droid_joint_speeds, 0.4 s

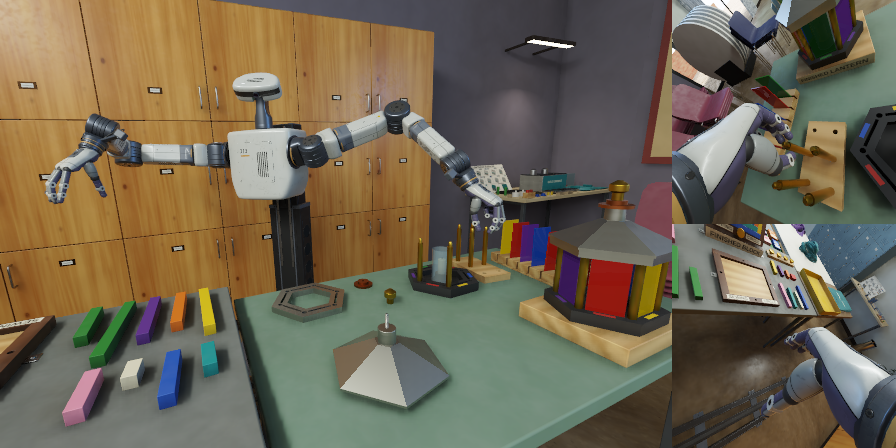R joints 94 57 -80 104 69 -77 47, 601 -270 283, 0 0 -100, 100 0 0, 96, tips 15 -12 123, 21 106 124, 4 106 125, -13 107 122, -28 104 102. L joints 50 125 -94 87 82 -26 55, 143 822 137, 0 0 -100, -28 -96 0, 19, tips 15 -29 124, 24 -62 126, 7 -63 125, -10 -41 66, -21 -39 59. Torso joints 649. Base. Camera 1184 739 368, -91 -36 -21, -36 93 -4

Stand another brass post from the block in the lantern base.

[0.00, 0.00, 0.00, 0.00, 0.00, 0.00, 0.00, 0.00, 0.000, 0.000, 0.000, 0.000, 0.000, 0.000, 0.000, 0.000, 0.000, 0.000, 0.000, 0.000, 0.000, 0.000, 0.000, 0.01, -0.05, -0.07, -0.01, -0.09, 0.06, 0.10, 0.95, 0.000, -0.009, 0.000, 0.000, 0.017, 0.000, 0.000, 0.015, 0.000, 0.000, 0.000, 0.000, 0.000, 0.000, 0.000, 0.000, 0.000, 0.000, 0.000]
